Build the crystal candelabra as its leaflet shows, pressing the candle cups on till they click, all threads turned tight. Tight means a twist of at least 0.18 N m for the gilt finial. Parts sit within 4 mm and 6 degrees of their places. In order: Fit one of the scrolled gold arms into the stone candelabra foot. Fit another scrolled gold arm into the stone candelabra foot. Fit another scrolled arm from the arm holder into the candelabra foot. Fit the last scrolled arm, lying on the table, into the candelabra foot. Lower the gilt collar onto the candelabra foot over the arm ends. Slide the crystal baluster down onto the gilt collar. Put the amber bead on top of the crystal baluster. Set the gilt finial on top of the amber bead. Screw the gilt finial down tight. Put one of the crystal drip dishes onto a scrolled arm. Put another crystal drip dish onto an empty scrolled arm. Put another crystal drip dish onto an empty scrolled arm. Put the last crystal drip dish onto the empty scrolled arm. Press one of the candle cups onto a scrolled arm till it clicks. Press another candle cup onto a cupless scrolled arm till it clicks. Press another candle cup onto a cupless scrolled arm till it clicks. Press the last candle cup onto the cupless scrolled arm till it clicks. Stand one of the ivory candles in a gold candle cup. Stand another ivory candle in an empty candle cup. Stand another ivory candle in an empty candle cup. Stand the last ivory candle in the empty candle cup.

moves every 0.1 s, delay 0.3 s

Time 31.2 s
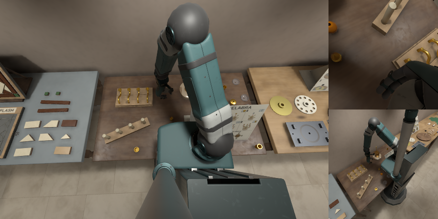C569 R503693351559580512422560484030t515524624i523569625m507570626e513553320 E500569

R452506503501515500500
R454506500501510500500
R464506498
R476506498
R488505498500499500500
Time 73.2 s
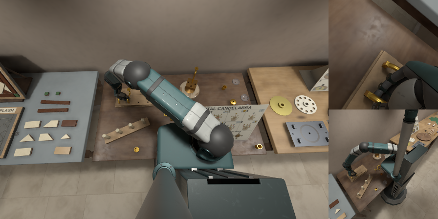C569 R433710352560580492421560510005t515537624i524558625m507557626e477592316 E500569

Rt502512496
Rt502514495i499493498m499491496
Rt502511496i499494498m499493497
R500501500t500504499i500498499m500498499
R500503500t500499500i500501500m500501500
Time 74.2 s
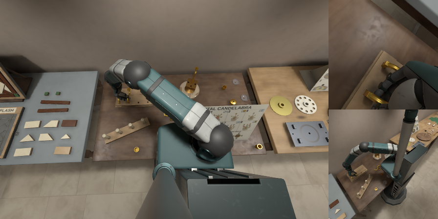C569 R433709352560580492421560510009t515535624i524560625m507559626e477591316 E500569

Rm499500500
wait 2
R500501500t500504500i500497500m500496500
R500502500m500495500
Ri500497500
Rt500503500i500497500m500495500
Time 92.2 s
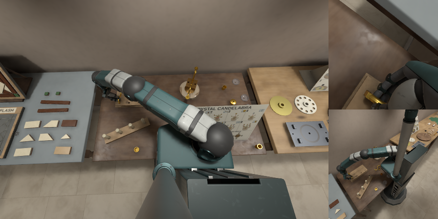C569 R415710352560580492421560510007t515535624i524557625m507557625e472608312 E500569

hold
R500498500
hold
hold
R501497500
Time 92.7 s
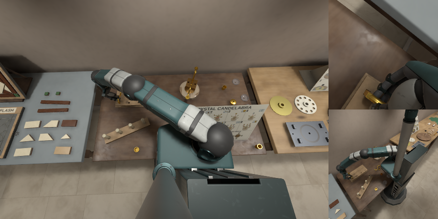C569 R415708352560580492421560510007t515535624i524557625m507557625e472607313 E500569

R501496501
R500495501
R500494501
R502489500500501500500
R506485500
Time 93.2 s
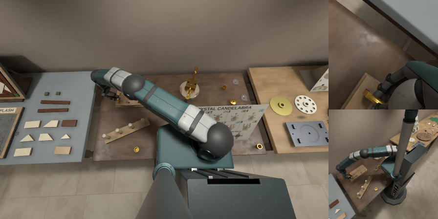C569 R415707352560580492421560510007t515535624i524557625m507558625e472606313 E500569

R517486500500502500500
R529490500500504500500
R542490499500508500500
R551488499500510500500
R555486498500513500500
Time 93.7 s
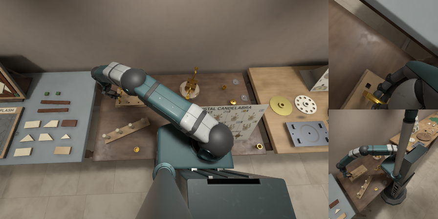C569 R419702352560580491421560512007t515535624i524557625m507558625e473598313 E500569

R555485498500515500500
R555483497500516500500
R555482497500517500500
R555482497500517500500
R555482497500518500500
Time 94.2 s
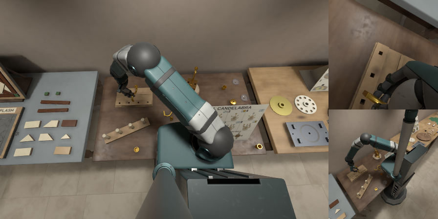C569 R444696351556580480425559528007t515535624i524557625m507558625e485574315 E500569

R554481497500519500500
R553481497500519500500
R552481497499519500500
R551482497499519500500
R548483498500519500500
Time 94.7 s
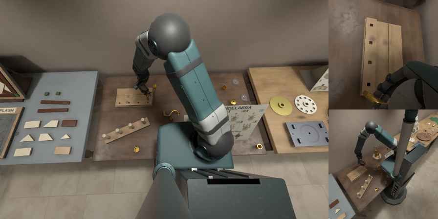C569 R473686348545581464437558552007t515535624i524557625m507558625e502555315 E500569

R547484499500519500500
R545485499500519500500
R544486500500519500500
R543486500499519500500
R542487501499519500500
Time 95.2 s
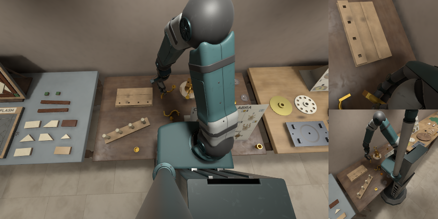C569 R499677346529582450459558571007t515535624i524557625m507558625e519543311 E500569

R541489502500519500500
R540490503500519500500
R540491504500519500500
R540492505500519500500
R541494507500519500500
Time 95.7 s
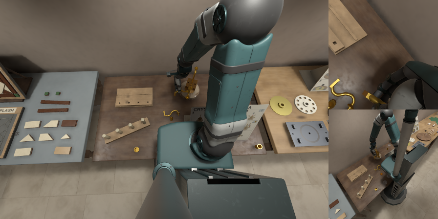C569 R523670345507582443489557581007t515535624i524557625m507558625e533536305 E500569

R541496510500519500500
R541500515501519500500
R540504520501519500500
R537512526500516500500
R532519533500513500500t503516495m499490495
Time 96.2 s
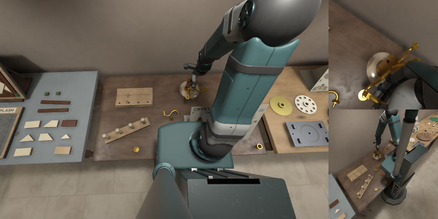C569 R544667349486582445519557580007t515535624i524557625m507558625e544535303 E500569

R523525536500509500500
R514527536501505500500
R506523527
R501518517
R499510508
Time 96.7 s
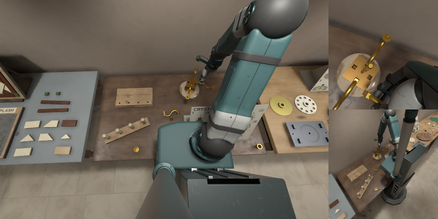C569 R559675364473582449538557573007t515535624i524557625m507558625e553543315 E500569

hold
hold
hold
R500503501501499500500
R501506501502498499500
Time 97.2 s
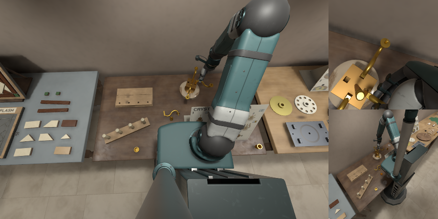C569 R560682370473582450538557573007t515535624i524557625m507558625e555551323 E500569

R501505501
R500503500
R500503500
R500503500
hold
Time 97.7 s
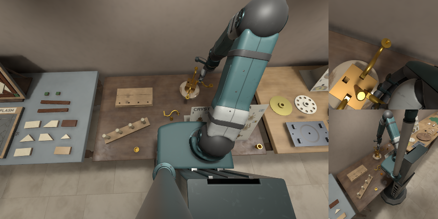C569 R560684371474583451537555575007t515535624i524557625m507557625e556551324 E500569

hold
hold
R500501500500499500500
R499501501
R499502501
R499502500
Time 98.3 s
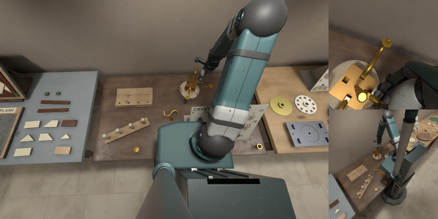C569 R560685371474584452537555575007t515535624i524557625m507557625e556552324 E500569

R499502500
R499502500
hold
hold
hold
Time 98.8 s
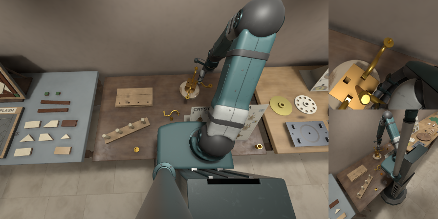C569 R560686371474584451536555575007t516535624i524557625m507557625e555553325 E500569

R500502500
R500504500500501500500
R500504500
R500504500
R500505500
R500505500
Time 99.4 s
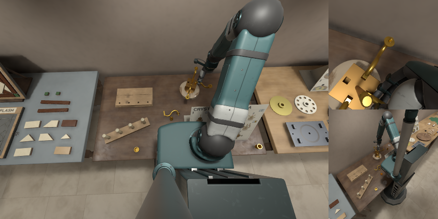C569 R560687371474584452537555575007t516535624i524557625m507557625e556553326 E500569

hold
hold
hold
hold
hold
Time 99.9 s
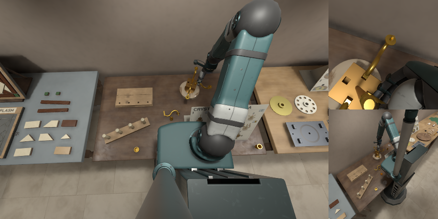C569 R560689371474583451537555575007t516535624i524557625m507557625e556555327 E500569

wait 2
Rt502509498i499495499m499495498
Rt499500500i500499500m500499500
Rt500498500i500502500m500502500
Rt500496500i500504500m500504500
Rt500495499i500507499m500508499
Rt500495500i500507500m500507500
Rt500497500i500505500m500504500
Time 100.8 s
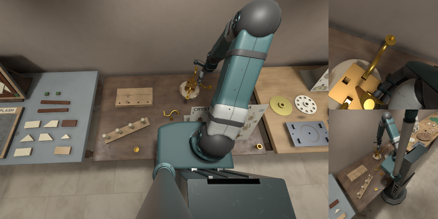C569 R560689371474584452537555575010t515533625i524558626m507558625e556555327 E500569

Rt500499500
Rm499500500
hold
R501497501
R501490502
R502486502
R502485502
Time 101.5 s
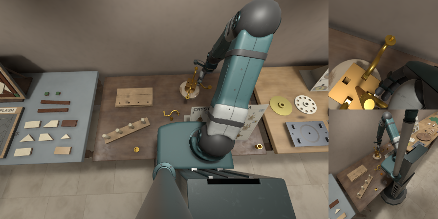C569 R560689371474584452537555575022t515528624i524565625m506565625e556555327 E500569

R501489502500501500500
R500495501
hold
hold
R505493503t500493500i500507500m500507500
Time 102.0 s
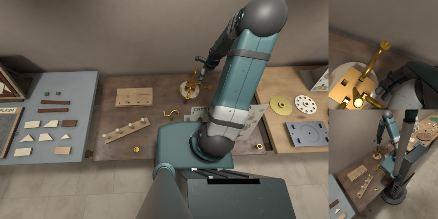C569 R561683372474584452537555575022t515528624i524566625m506565625e555551324 E500569

R512485506501501500500t500486500i500514500m500514500
R523479510504502499500
R533475512506503498500
R540472515508503497500
R543471517509502496500
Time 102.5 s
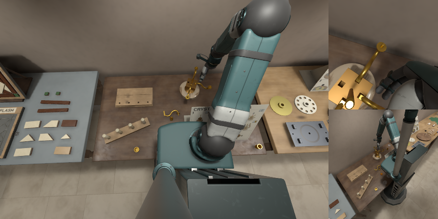C569 R563680373474584453538554575034t515523624i524572625m506571625e556550322 E500569

R544471518509501495500
R544472517508501495500
R542474517507501495500
R537477515506501496500
R528484512504501497500
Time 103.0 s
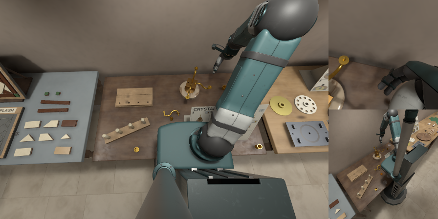C569 R583666382477591466544541580050t515514624i524579625m506579625e562545315 E500569

R519489508
R510495504
hold
hold
hold
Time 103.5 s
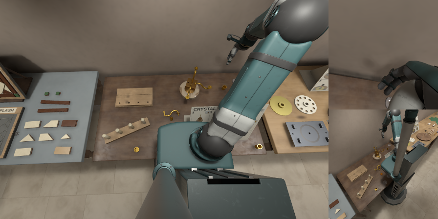C569 R600655389482595475548531582050t515514624i524580625m506579625e566545313 E500569

B499500498
B498500491
B495500482
B493500472
R501500499501501500500 B490500462
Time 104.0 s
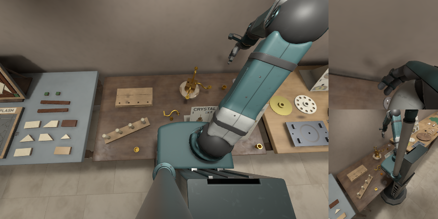C569 R602655390483595475548531582050t515514624i524580625m506579625e567545313 E500569

B488501453
B485501445
B484501440
R500499500 B482501434
R501499500 B481501428
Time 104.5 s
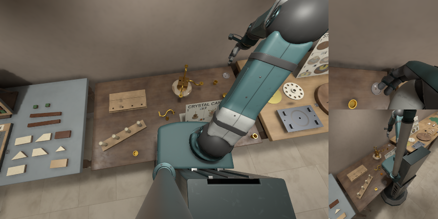C569 R602655390483595475549530582050t515514624i524580625m506579625e566545314 E500569

R501500499 B479501423
B478502419
B478502417
B478502417
B478502419
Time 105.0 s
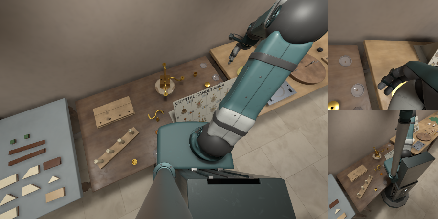C569 R602655390482595475549530582050t515514624i524580625m506579625e565545314 E500569

B478502419
B479502421
B480502425
B481502432
B483501437
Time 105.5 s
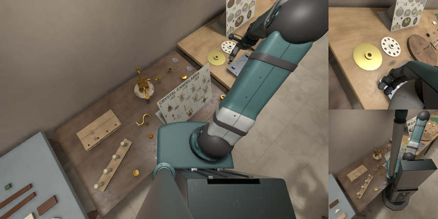C569 R602655390482595475549530582050t515514624i524580625m506579625e565545315 E500569

B485501444
B486501450
B488501458
R499499500 B491501467
B494501476
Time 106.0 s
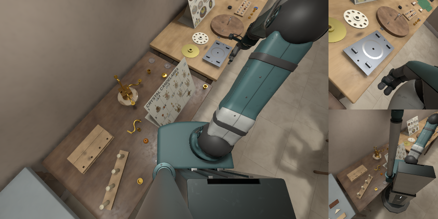C569 R602655390482595475549530582050t515514624i524580625m506579625e566545314 E500569

B496501485
hold
R500500500 B495501501
B487501507
B477500512
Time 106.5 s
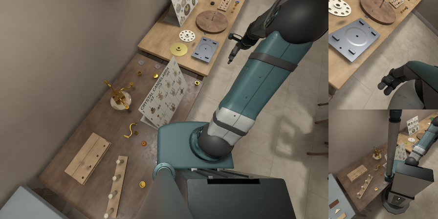C569 R602655390482595475549530582050t515514624i524580625m506579625e567545313 E500569

B468500519
B460500523
R499500500 B453499526
B447499530
B440498532
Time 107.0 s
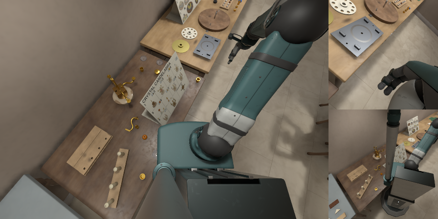C569 R602655390482595475549530582050t515514624i524580625m506579625e567545315 E500569

B435498534
R500499499500499500500 B432497536
B431497536
B430497535
B429497533
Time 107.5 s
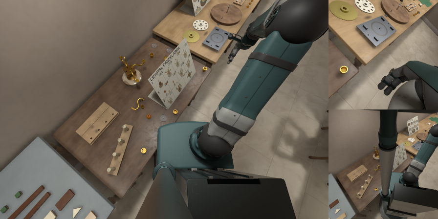C569 R601655390482595475549530582050t515514624i524580625m506579625e568545316 E500569

B430497533
B434497531
B438498529
R500501501 B442498526
B447498524
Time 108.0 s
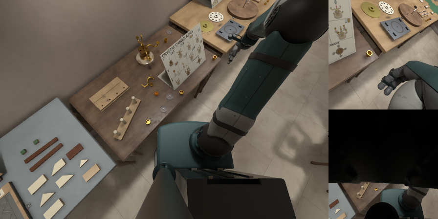C569 R601654390483595475548530582050t515514624i524580625m506579625e568545317 E500569

B455498521
B463499516
R501501502 B471499512
B479499508
B488499505
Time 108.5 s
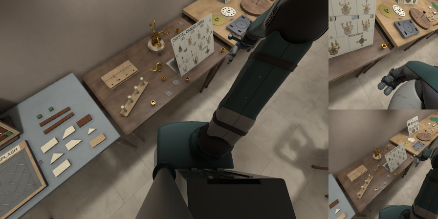C569 R601654390483595475548530582050t515514624i524580625m506579625e567545315 E500569

B497499503
B503499509
B507499519
B510500531
R499500500 B512500542
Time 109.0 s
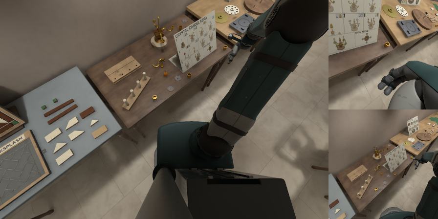C569 R601654390483595475548530582050t515514624i524580625m506579625e567545313 E500569

B515500551
B518500558
R499500500 B521501566
R499500501 B522501574
B524501578
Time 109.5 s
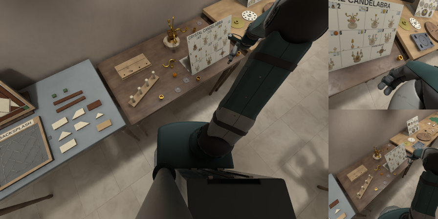C569 R601655390483595475548530582050t515514624i524580625m506579625e568545312 E500569

B525502582
B526502586
B526502586
B527502585
R499500500 B526502584
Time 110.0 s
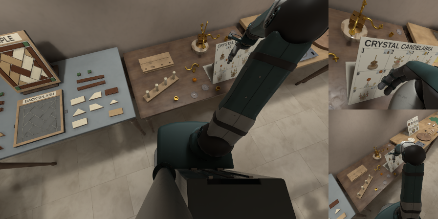C569 R601655390483595475548530582050t515514624i524580625m506579625e566545313 E500569

B525502581
B524502576
B522502570
R501500500 B519502562
B517501553
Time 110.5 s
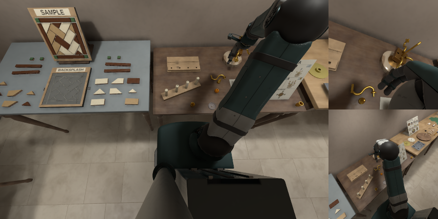C569 R601655390483595475548530582050t515514624i524580625m506579625e568545311 E500569

B514501543
B511501534
R500500499 B508501524
R501499498 B505501512
hold
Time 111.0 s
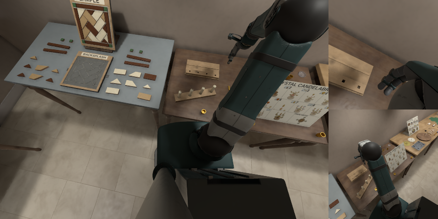C569 R601655390483595475548530582050t515514624i524580625m506579625e568545312 E500569

hold
R500500500
hold
hold
hold
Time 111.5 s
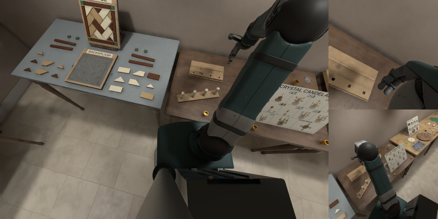C569 R601655390483595475548530582050t515514624i524580625m506579625e567545313 E500569

hold
hold
R500502500 B500500500
R500508500e500508500
R500514500e500515500
R500516500e500517499
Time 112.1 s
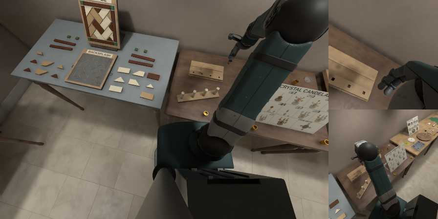C569 R601655390483595475548530582050t515514624i524580625m506579625e567545313 E500569

R500511500e500512499
hold
hold
hold
hold
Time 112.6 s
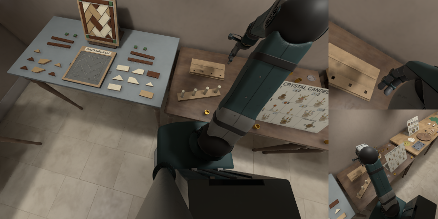C569 R601655390483595475548530582050t515514624i524580625m506579625e567545313 E500569

hold
R506507497500501500500
R512516494500502500500
R520526489502503498500
R526533486505502496500
R530539483507501493500
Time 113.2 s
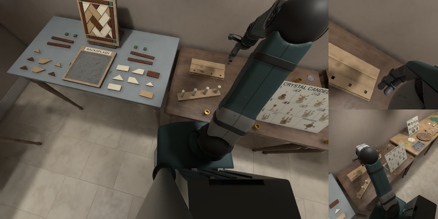C569 R602656390483595475549530582050t515514624i524580625m506579625e568546313 E500569

R532543482508500491500
R532543483509500490500
R532544483509500489500
R532544483508499488500
R532544483507499488500
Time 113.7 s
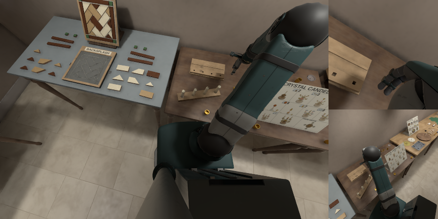C569 R616674382491598484553518583050t515514624i524580625m506579625e576552315 E500569

R530542484506500489500
R527538486505501491500
R519530490503502495500
R512521494
R506510497
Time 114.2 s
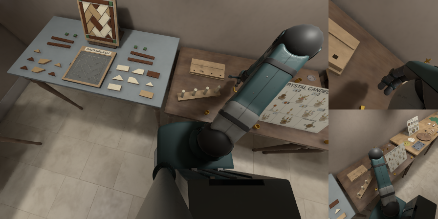C569 R633697374511599497554496584050t515514624i524580625m506579625e589567320 E500569

R502503498500500499500
hold
R500500500
R500501501
R500505501
